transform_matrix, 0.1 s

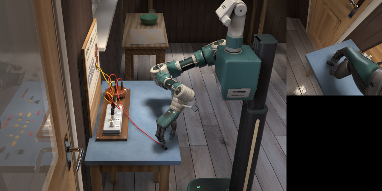R 366 221 46, -2 9 -100, 85 52 3, 28, tips 15 25 125, 23 68 125, 6 68 125, -10 41 66, -22 39 59. Base. Camera 488 1500 1001, -1 -87 -49, -100 1 0
matrix: -0.522 0.853 -0.018 0.366 0.849 0.521 0.091 0.221 0.087 0.032 -0.996 0.046; gripper: 0.028; thumb: 0.015 0.025 0.125; index: 0.023 0.068 0.125; middle: 0.006 0.068 0.125; ring: -0.010 0.041 0.066; little: -0.022 0.039 0.059
base: 0.000 0.000 0.000

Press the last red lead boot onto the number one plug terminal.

matrix: -0.523 0.852 -0.017 0.366 0.848 0.522 0.091 0.221 0.087 0.034 -0.996 0.046; thumb: 0.015 0.025 0.124; index: 0.024 0.069 0.126; ring: -0.010 0.041 0.065; little: -0.021 0.039 0.058
